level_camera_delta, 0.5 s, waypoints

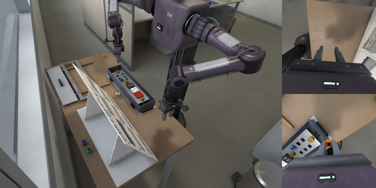R -126 728 1135, 0 100 0, -2 0 100, 21. L 187 735 611, 0 100 0, -84 0 -55, 38. Base. Camera 830, 4 69 73, 100 -6 0

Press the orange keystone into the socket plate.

R558500381500592500479 L500500500499500500500 B501500500
